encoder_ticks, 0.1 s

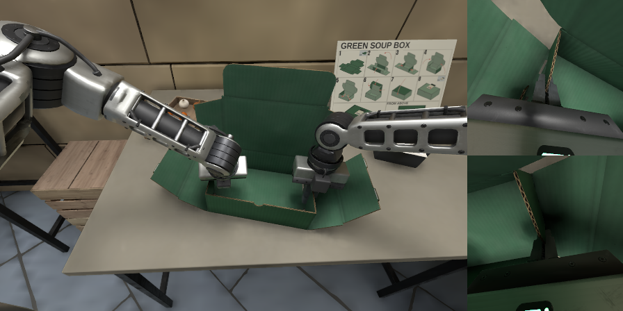R joints 93 27 -118 92 98 -66 61, 433 -120 29, -10 0 -99, 0 -100 0, 3. L joints 95 23 -125 108 53 -66 116, 464 110 31, 46 12 -88, 26 -97 1, 3. Torso joints 426. Base. Head 11 46. Camera 118 15 480, 69 13 -72, 19 -98 0
3106,2358,706,3095,3160,1297,2747,3,3130,2310,622,3277,2650,1302,3365,3,426,0,0,2048,2172,2569

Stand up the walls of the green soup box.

3103,2358,705,3096,3158,1300,2747,18,3113,2313,626,3239,2707,1340,3302,4,425,0,0,2048,2171,2567
